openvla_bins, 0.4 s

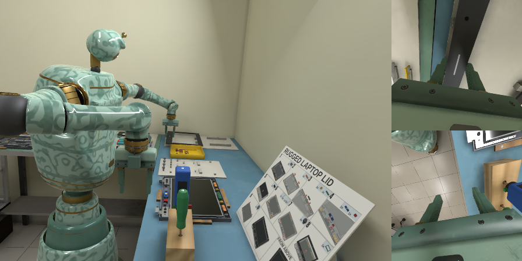R -176 170 772, -7 98 21, 100 5 9, 66. L -185 34 1868, -9 97 21, 99 8 9, 41. Base. Camera 488, 7 -97 -21

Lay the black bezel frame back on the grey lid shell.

128 128 128 128 128 128 153 130 105 98 128 128 127 71 128 128 128
